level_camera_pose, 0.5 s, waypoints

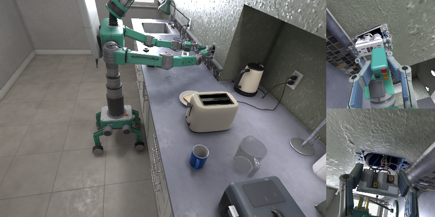R 466 610 1543, 66 -13 74, 4 99 13, 66. L 372 593 1539, 98 -4 -17, -7 -99 -14, 27. Base. Camera 1701, 5 65 76, 100 -8 0
R616652636566487574504599513066 L593648635598496483493401486027 B500500500

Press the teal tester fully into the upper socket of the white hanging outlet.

R616651636566487574505599513045 L595648635598496483493401486010
